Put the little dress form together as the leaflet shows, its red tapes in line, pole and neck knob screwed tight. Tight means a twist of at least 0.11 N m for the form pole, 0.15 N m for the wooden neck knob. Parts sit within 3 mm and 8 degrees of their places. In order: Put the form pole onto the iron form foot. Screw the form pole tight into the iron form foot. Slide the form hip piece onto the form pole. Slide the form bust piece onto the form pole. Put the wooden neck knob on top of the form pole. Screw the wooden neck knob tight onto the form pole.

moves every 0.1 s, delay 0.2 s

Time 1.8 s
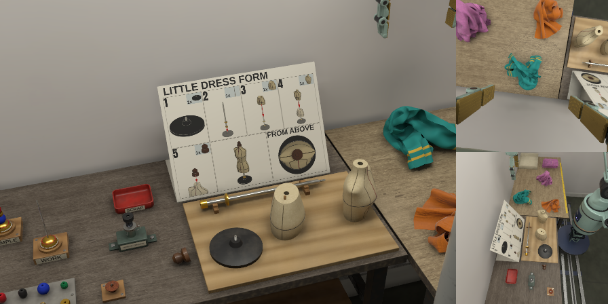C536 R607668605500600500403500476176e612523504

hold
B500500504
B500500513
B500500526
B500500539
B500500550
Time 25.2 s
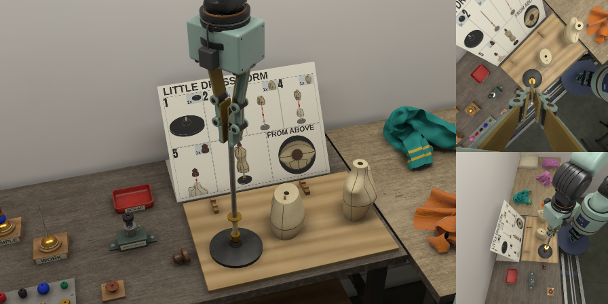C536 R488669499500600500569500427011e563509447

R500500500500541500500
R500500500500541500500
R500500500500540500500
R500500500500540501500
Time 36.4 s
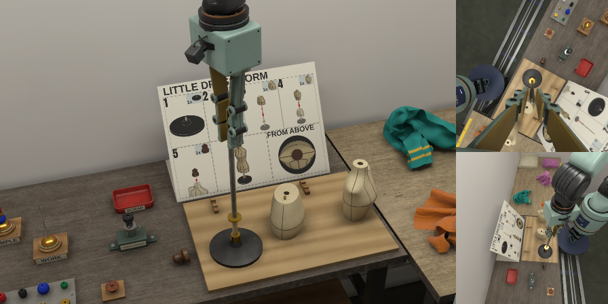C536 R488669499501600500431500572021e562509447

R500500500500460500500
R500500500500460500500
R500500500500460500500
R500500500500460500500
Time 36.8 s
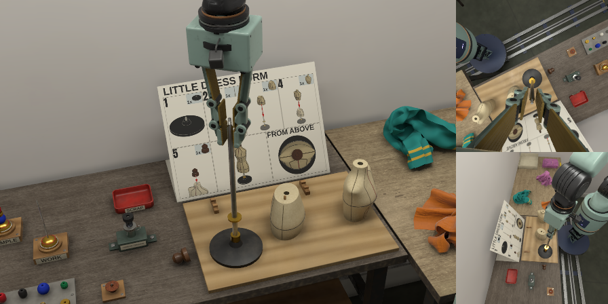C536 R488669499500600500402500519021e562509447

R500500500500460500500
R500500500500460500500
R500500500500460500500
R500500500500460500500
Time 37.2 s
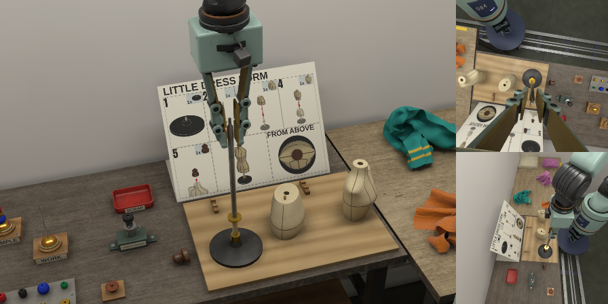C536 R488669499500600500409500459021e563509447

R500500500500459500500
R500500500500460500500
R500500500500460500500
R500500500500460500500
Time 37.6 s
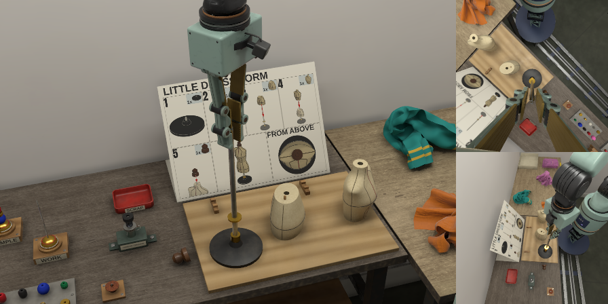C536 R488669499500600500457500410021e563509447

R500500500500460500500
R500500500500460500500
R500500500500460500500
R500500501500460500500
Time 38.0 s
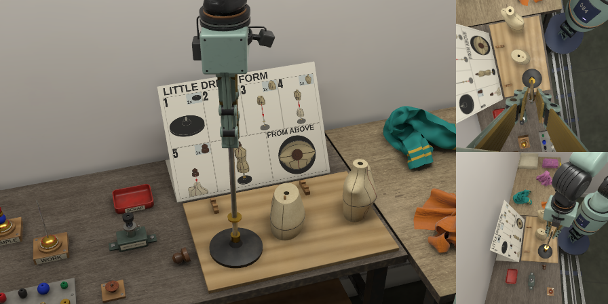C536 R488669498500600500509500400021e563509447

R500501501500460500500
R500501500500460500500
R500500499500460500500
R500499500501459500500
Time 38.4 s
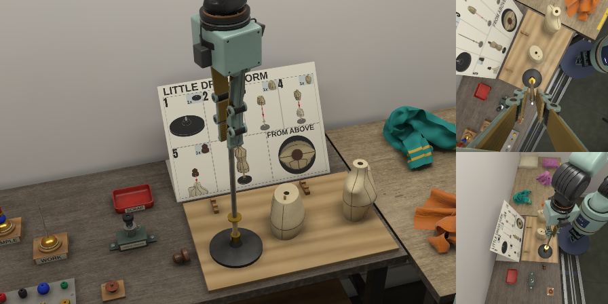C536 R488670499500600500565500424021e563509448

R500500500500459500500
R500500500500460500500
R500500501500460500500
R500499500500460500500
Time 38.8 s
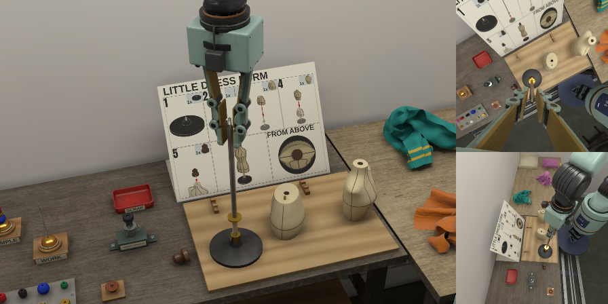C536 R488670499500600500599500484021e563509447

R500500500500470500479
R500501500500501500500
R500500499500529500500
R500500500500540500500
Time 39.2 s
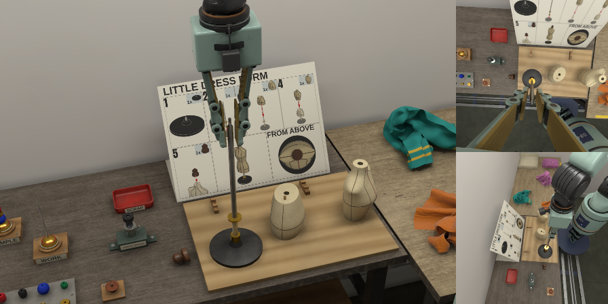C536 R488670499500600500599500511021e562509448

R500500500500540500500
R500500500500540500500
R500500500500541500500
R500500500500541500500
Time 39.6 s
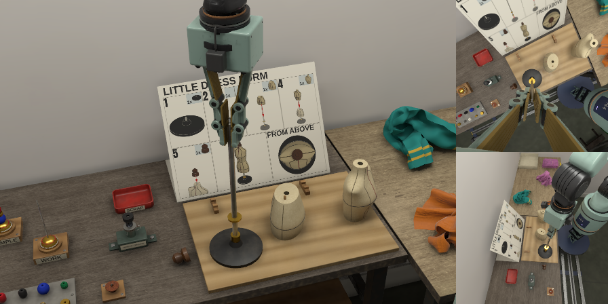C536 R488670499500600500588500452011e563509447

R500500500500540500500
R500500500500540500500
R500500500500540500500
R500500500500540500500
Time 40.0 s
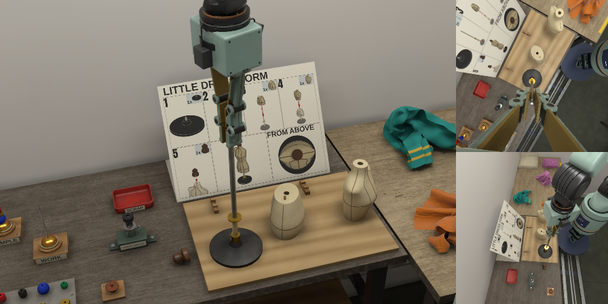C536 R488670499500600500543500410011e563509447

R500500500500540500500
R500500500500541500500
R500500500500540500500
R500500500500540500500
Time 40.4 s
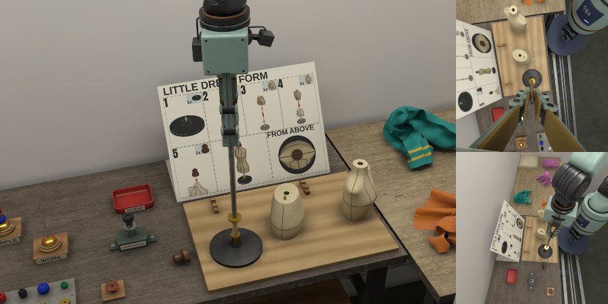C536 R488670499500600500482500402011e562509447

R500500500500540500500
R500500500500540500500
R500500500500541500500
R500500500500540500500
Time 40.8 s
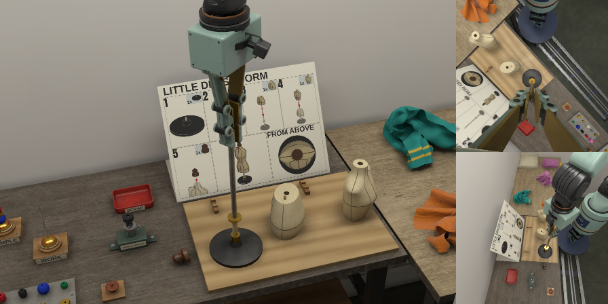C536 R488670499500600500429500430011e562509447

R500500500500540500500
R500500500500540500500
R500500500500540500500
R500500500500541500500
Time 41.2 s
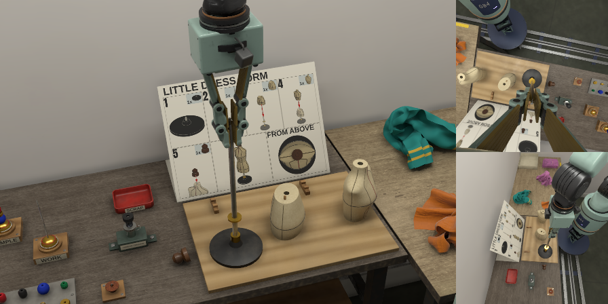C536 R488670498500600500401500484011e562509447

R500500500500541500500
R500500501500540500500
R500500501500540500500
R500500500500540500500
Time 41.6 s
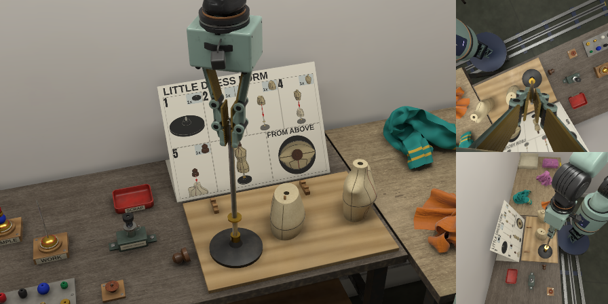C536 R488670499500600500410500544011e562509448

R500500500500540500500
R500500500500540500500
R500500500500540500500
R500500500500540500500
